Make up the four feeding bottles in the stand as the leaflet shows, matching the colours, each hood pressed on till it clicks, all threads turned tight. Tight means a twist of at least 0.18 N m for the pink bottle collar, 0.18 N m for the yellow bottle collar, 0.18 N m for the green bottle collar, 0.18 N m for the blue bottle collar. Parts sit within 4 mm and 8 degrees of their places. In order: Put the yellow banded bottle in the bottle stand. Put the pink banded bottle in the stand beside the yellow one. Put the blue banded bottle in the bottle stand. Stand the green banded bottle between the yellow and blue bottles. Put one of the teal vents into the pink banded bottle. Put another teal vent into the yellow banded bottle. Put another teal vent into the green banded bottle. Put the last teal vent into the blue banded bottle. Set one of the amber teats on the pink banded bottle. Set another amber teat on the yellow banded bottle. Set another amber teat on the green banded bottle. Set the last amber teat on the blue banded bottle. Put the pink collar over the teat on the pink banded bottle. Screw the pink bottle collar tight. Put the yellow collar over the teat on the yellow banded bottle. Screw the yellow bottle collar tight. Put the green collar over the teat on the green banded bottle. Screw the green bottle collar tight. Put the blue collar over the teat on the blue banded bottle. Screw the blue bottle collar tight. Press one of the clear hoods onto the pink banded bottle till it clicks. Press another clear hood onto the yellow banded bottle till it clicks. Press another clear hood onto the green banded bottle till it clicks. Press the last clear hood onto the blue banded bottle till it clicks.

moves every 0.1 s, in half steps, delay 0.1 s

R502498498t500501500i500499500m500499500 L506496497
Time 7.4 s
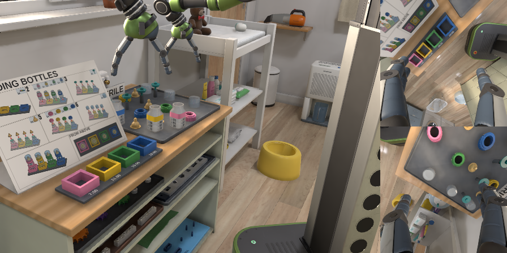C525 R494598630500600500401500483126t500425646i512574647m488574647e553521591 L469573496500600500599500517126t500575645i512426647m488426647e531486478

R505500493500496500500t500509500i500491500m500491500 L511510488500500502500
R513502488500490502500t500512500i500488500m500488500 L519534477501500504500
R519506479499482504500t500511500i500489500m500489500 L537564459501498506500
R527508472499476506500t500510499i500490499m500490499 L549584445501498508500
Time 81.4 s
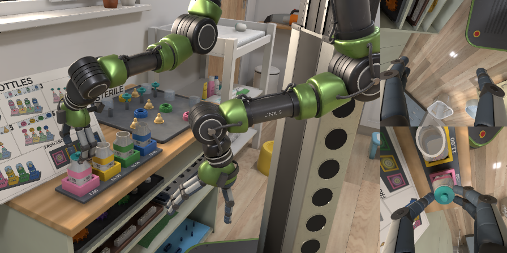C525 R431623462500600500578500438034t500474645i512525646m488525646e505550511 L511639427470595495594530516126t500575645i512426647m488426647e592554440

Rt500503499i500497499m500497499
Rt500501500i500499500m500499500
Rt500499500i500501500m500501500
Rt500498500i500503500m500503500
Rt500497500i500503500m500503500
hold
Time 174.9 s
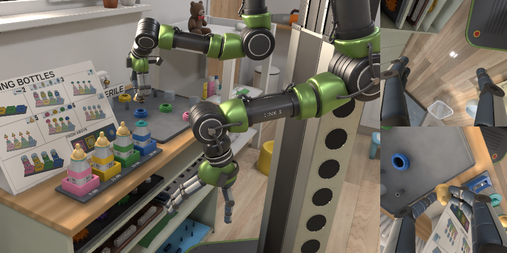C525 R460612553499600501551501414021t500479645i512518646m488518646e555560545 L511639427470595495594530516126t500575645i512426647m488426647e592554440

R521474374
R522478378
R518490393
R514502413
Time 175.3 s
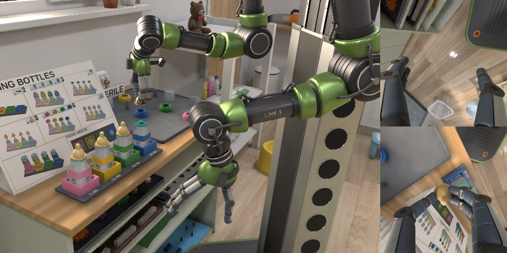C525 R464607529500600501551501414021t500479645i512518646m488518646e550560550 L511639427470595495594530516126t500575645i512426647m488426647e592554440

R509516446t500509498m500492497
R505526475
R501524494
R500516500
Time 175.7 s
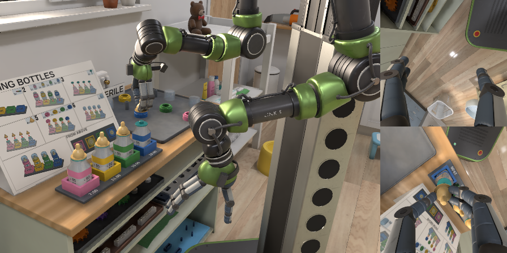C525 R465610520500600501551500414021t500479646i512517646m488517646e547561550 L511639427470595495594530516126t500575645i512426647m488426647e592554440

hold
hold
hold
hold
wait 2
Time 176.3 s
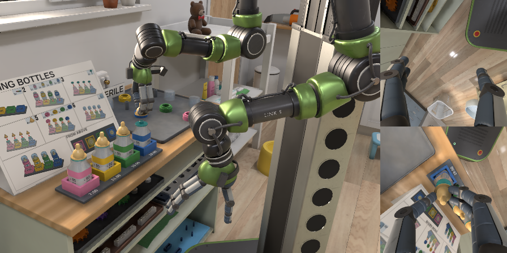C525 R465611520500600500551500414021t500479646i512517646m488517646e548561550 L511639427470595495594530516126t500575645i512426647m488426647e592554440

R500500502
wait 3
R500516500
R500530500
R502540500
R502540500
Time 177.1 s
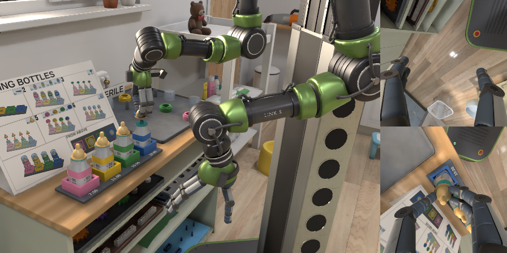C525 R465615520500600500551500414021t500479646i512517646m488517646e548561550 L511639427470595495594530516126t500575645i512426647m488426647e592554440

R502532500
R500522500
hold
hold
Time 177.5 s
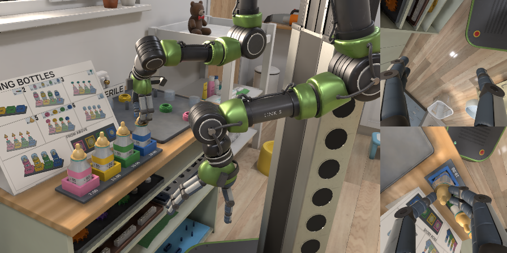C525 R465620520500600500551500414021t500479646i512517646m488517646e547561550 L511639427470595495594530516126t500575645i512426647m488426647e592554440

hold
R500500502
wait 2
R500498500t500507498i500495499m500494498
Rt500502499i500498499m500498499
Rt500499500i500501500m500501500
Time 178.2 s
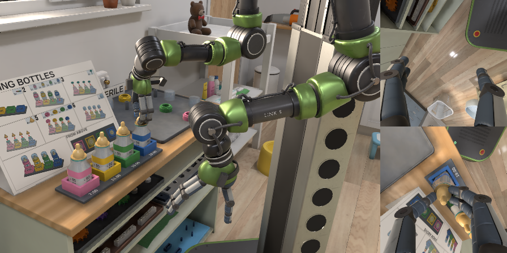C525 R465620520500600500551500414022t500479646i512518646m488518646e548561550 L511639427470595495594530516126t500575645i512426647m488426647e592554440

R500500500t500498500i500502500m500502500
Rt500497500i500503500m500503500
Rt500496500i500504500m500504500
Rt500497500
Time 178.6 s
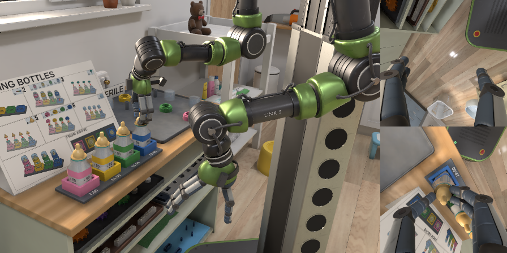C525 R465620520500600500551500414028t500476646i512521646m488521646e547561550 L511639427470595495594530516126t500575645i512426647m488426647e592554440

Rt500499500i500503500m500503500
R502496500t500499500i500503500m500503500
R502484500i500503500
R502468502m500502500
R500450502
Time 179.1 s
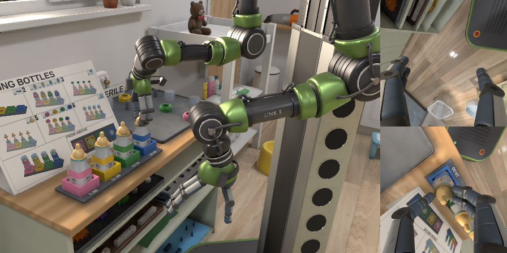C525 R465618520500600500551500414034t500474646i512525646m488524646e548561550 L511639427470595495594530516126t500575645i512426647m488426647e592554440

R502442502500502500500t500496499i500504500m500504500
R503442506500514500500t500488499i500512500m500512500
R506448515500528500500t500486499i500515500m500515500
R512462531500538500500t500489500i500512500
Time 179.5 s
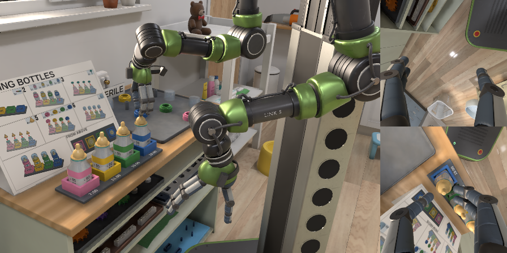C525 R465609520500600500548500412047t500467645i512531647m488531646e547561549 L511639427470595495594530516126t500575645i512426647m488426647e592554440

R518474544500544500500
R522490554502546500500
R522500558502548500500t500499500
R524510559502546500500
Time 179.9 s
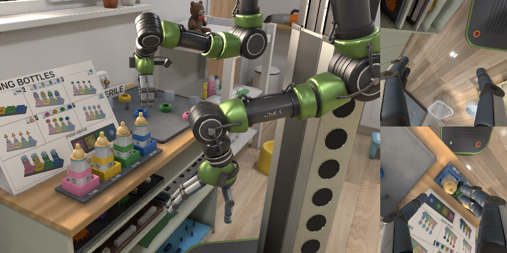C525 R468605528500600500523500403064t500459645i512540646m488540646e549561549 L511639427470595495594530516126t500575645i512426647m488426647e592554440

R525514561500546500500
R527518565500546500500
R528522571500548500500
R531526579502548498500
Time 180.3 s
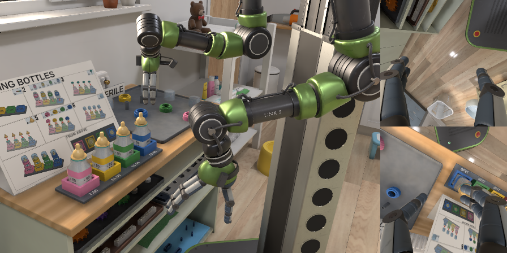C525 R472607539499600500495500400064t500459645i512540646m488540646e554560548 L511639427470595495594530516126t500575645i512426647m488426647e592554440

R534528584502546498500
R536528588502546500500
R538528588502546500500
R540528587502546500500
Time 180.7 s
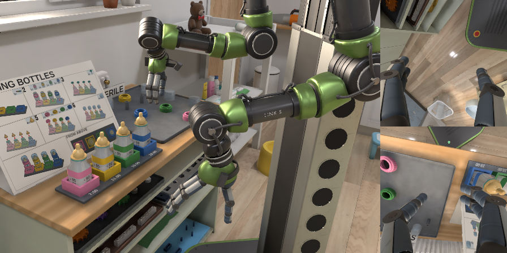C525 R478612554500600500467500405064t500459645i512540646m488540646e558559544 L511639427470595495594530516126t500575645i512426647m488426647e592554440

R540528585502546500500
R542530585502546500500
R546530583502546500500
R552530584502546500500
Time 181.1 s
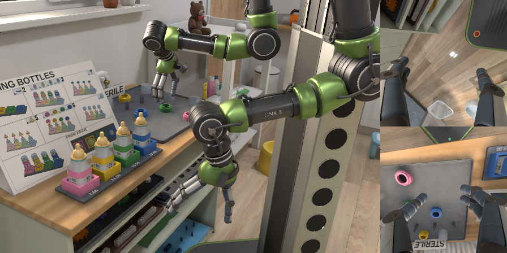C525 R485617568500600499442500418064t500459645i512540646m488540646e559559538 L511639427470595495594530516126t500575645i512426647m488426647e592554440

R564532584502544500500
R575536587502538500500
R584540585502532500500
R577542574502526500500
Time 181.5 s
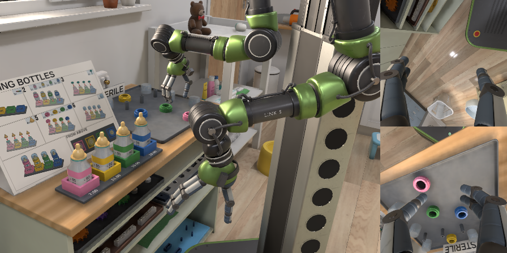C525 R496623583500600499424500436064t500459645i512540646m488540646e558558530 L511639427470595495594530516126t500575645i512426647m488426647e592554440

R561544558502520500500
R537542535502512500500
R516538516
R505526503
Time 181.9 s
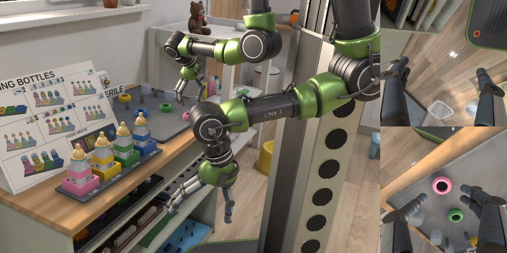C525 R506631593500600499417499445064t500459645i512540646m488540646e554559527 L511639427470595495594530516126t500575645i512426647m488426647e592554440

R500516500
hold
hold
hold
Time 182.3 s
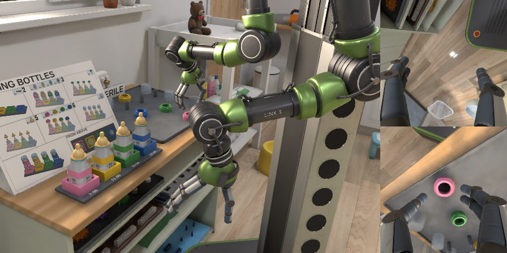C525 R506634593500600500417500445064t500459645i512540646m488540646e554559527 L511639427470595495594530516126t500575645i512426647m488426647e592554440

R500522502
R501542504
R501556504
R500556502t500504500i500496500m500496500
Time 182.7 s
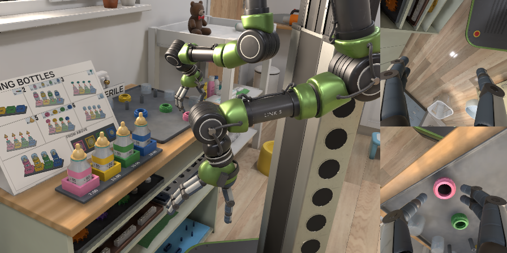C525 R506639593500600500417500445064t500459645i512540646m488540646e553559528 L511639427470595495594530516126t500575645i512426647m488426647e592554440

R500544500t500505500i500495500m500495500
R500530500t500505500
Rt500505500i500495500m500495500
R500506500t500505500i500495500m500495500
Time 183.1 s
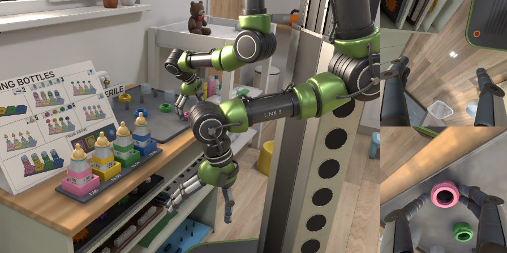C525 R506646593500600500417500445055t500464645i512536646m488535646e551560530 L511639427470595495594530516126t500575645i512426647m488426647e592554440

Rt500505500i500495500m500495500
Rt500505500i500495500m500495500
Rt500499500i500500501m500495500
Rt500503500i500498500m500498500
Rt500508498i500494499m500495499
R500496498t500514497i500490498m500492499
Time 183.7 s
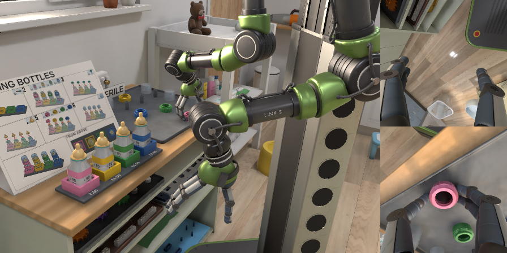C525 R506646593500600500417500445048t500467645i512532647m488531647e551560530 L511639427470595495594530516126t500575645i512426647m488426647e592554440

R495482493500494500500t500514497i500490498m500491498
R486466484500488500500t500514497i500489498m500490498
R463458463500476500500m500489498
R439458442500466500500t500513497i500488498
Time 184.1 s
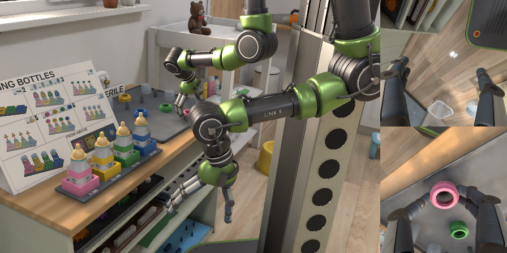C525 R503641591500600500420500440046t500469645i512532647m488531647e554559530 L511639427470595495594530516126t500575645i512426647m488426647e592554440

R421464426500458500500
R416468419500454500500
R414472417498454500500
R414474417498454500500
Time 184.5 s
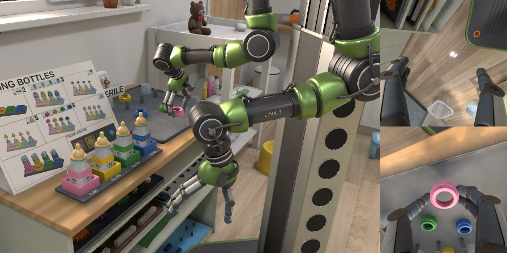C525 R489636577501600501439501421046t500469645i512532647m488531647e557559536 L511639427470595495594530516126t500575645i512426647m488426647e592554440

R414476417498454500500
R414476415498454500500
R416476415498454500500
R416474415498454500500
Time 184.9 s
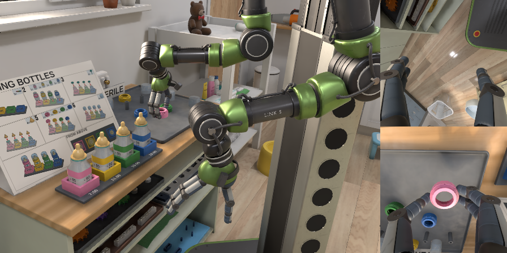C525 R474631563501600501463501407046t500469645i512532647m488531647e552560542 L511639427470595495594530516126t500575645i512426647m488426647e592554440

R417474412498454502500
R419474412498454500500
R421474410498454500500
R423472410498454500500
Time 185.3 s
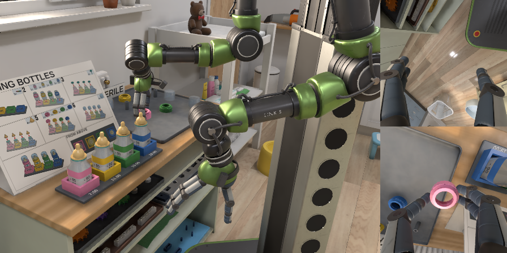C525 R460627548501600501489501401046t500469645i512532647m488531647e542562544 L511639427470595495594530516126t500575645i512426647m488426647e592554440

R425472407498454500500
R428472405498454500500
R430472403498456500500
R434472402498456500500
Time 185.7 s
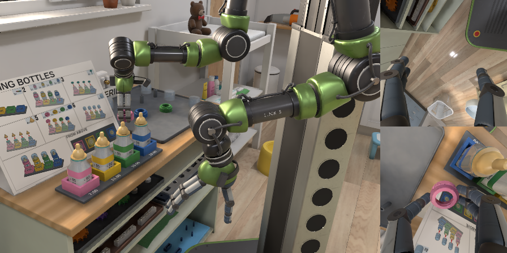C525 R447622531501600501517501401046t500469645i512532647m488531647e531562541 L511639427470595495594530516126t500575645i512426647m488426647e592554440

R438472400498456500500
R443472397498454500500
R449472394498454502500
R455472391498454502500
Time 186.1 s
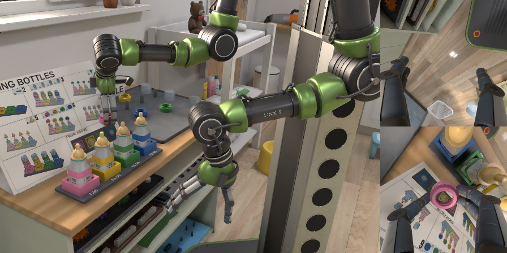C525 R437618513501600501543501410046t500469645i512532647m488531647e521560535 L511639427470595495594530516126t500575645i512426647m488426647e592554440

R463472390498454500500
R470472387498454500500
R482472385498454500500
R492472382498454500500
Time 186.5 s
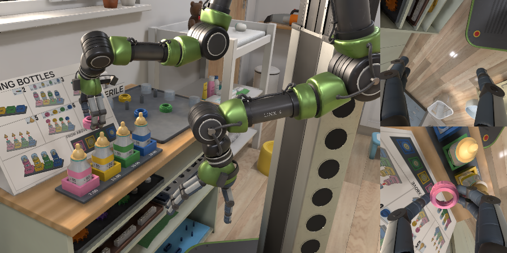C525 R431613494500600501566500425046t500469645i512532647m488531647e514558528 L511639427470595495594530516126t500575645i512426647m488426647e592554440

R498472381498454500500
R502474381498456500500
R504480382498456500500
R505490388500458500500
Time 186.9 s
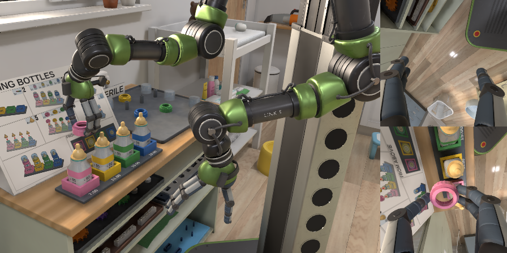C525 R430609473500600501584500446046t500469645i512532647m488531647e510555520 L511639427470595495594530516126t500575645i512426647m488426647e592554440

R505516419498468500500
R504542453498480500500
R504552485
R502544498
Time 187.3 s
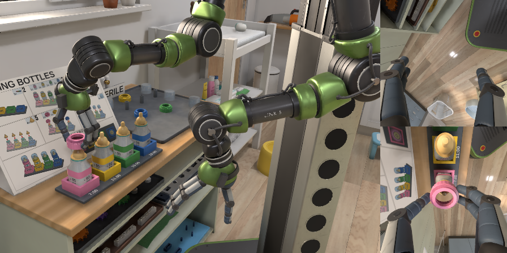C525 R431614462501600501591500459046t500469645i512532647m488531647e508553515 L511640427470595495594530516126t500575645i512426647m488426647e592554440

R500528502
R500516502
hold
hold
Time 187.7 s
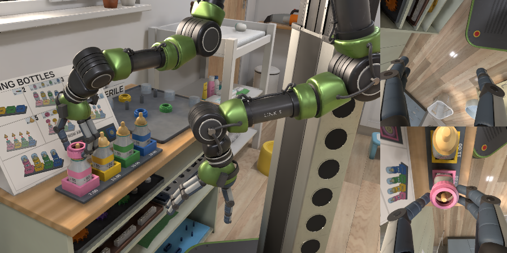C525 R431618462500600500591500459046t500469645i512532647m488531647e508553515 L511639427470595495594530516126t500575645i512426647m488426647e592554440

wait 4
R503498504
hold
hold
hold
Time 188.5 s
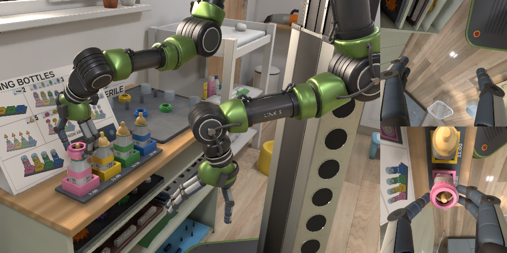C525 R431618462500600500591500459046t500469645i512532647m488531647e508553515 L511639427470595495594530516126t500575645i512426647m488426647e592554440

R502502502
R502504500500502502500
R502508500500510502500
R500510500500520502500
R500510502500530500500
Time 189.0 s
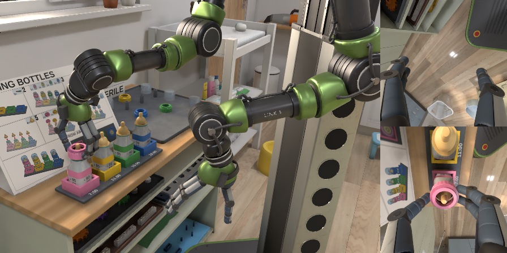C525 R431619462500600500590500456046t500469645i512532647m488531647e507552514 L511639427470595495594530516126t500575645i512426647m488426647e592554440

R501510504500536500500
R500508502500540500500
R500508502500546500500
R500506502500558500500
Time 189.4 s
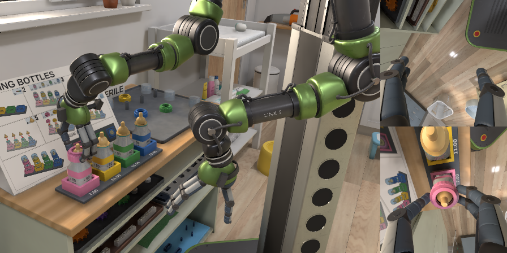C525 R431622462500600500578500438046t500469645i512532647m488531647e504550511 L511639427470595495594530516126t500575645i512426647m488426647e592554440

R502502502500572500500
R503500504500588500500
R503500504500598500500
R501500504500604500500
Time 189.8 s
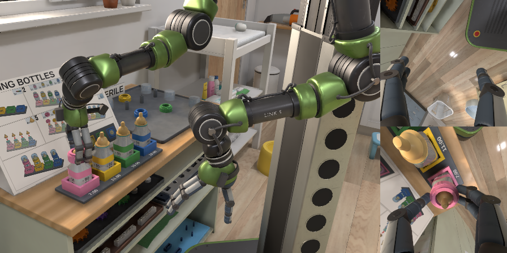C525 R431622462500600500544500410046t500469645i512532647m488531647e497544504 L511639427470595495594530516126t500575645i512426647m488426647e592554440

R503500504502604500500
R503500504502606500500
R503500504500604500500
R503500504500598498500
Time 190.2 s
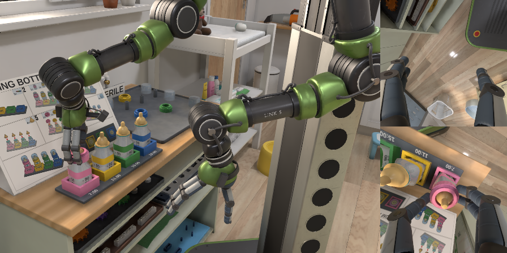C525 R431622462499600500482500402046t500469645i512532647m488531647e487534498 L511639427470595495594530516126t500575645i512426647m488426647e592554440

R503500504500586498500i500489498m500489497
R503498504500558498500
hold
hold
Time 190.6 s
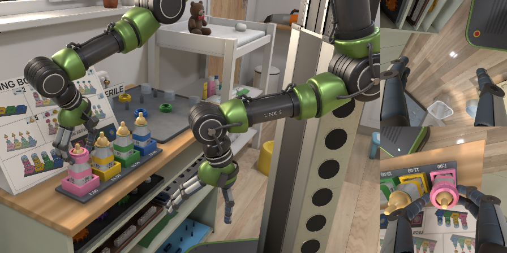C525 R431622462500600500440500420046t500469645i512532647m488531646e480528497 L511640427470595495594530516126t500575645i512426647m488426647e592554440

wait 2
Rt500506499i500494499m500494499
Rt500499500i500499500m500499500
Rt500498500i500502500m500501500
Rt500497500i500503500m500503500
Rt500497500i500504500m500504500
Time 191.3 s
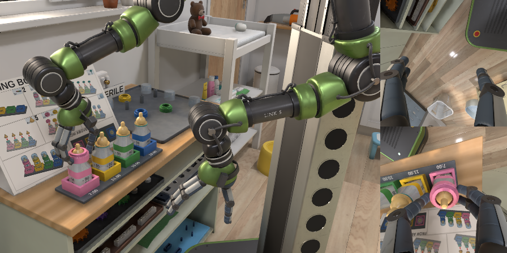C525 R431622462500600500439500421049t500467645i512533647m488532646e480528497 L511639427470595495594530516126t500575645i512426647m488426647e592554440

Rt500495500i500506500m500506500
Rt500495500i500504500
hold
hold
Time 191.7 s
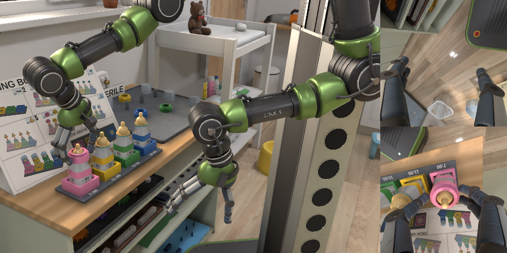C525 R431622462500600500439500421059t500462645i512538647m488538646e480528497 L511639427470595495594530516126t500575645i512426647m488426647e592554440

hold
R502500502496486503500
R502500502493460505500
R503502504485428508500
R503500506481402509500
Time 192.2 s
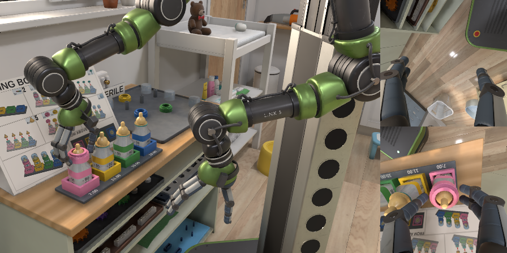C525 R431622462499600497450497413061t500461645i512538647m488538646e486535501 L511640427470595495594530516126t500575645i512426647m488426647e592554440

R503500506478386505500
R501498506478380503500
R499500504484378498500
R497500505490376499500
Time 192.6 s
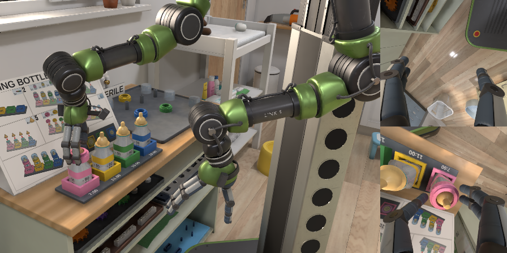C525 R431622462503599484514484402061t500461645i512538647m488538646e497546509 L511639427470595495594530516126t500575645i512426647m488426647e592554440

R496498501496376501500
R498498500500376502500
R500498498500376502500
R502500498500376500500
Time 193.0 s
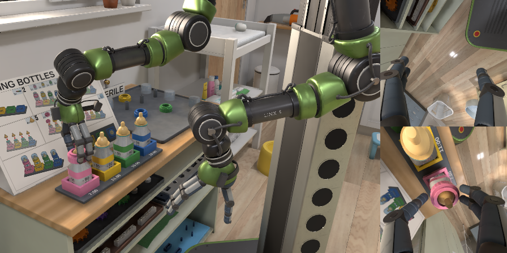C525 R430622462515598488577481439061t500461645i512538647m488538646e501550513 L511639427470595495594530516126t500575645i512426647m488426647e592554440

R502500498500376500500
R502500498500378502500
R500498498498384502500
R500498500498398502500
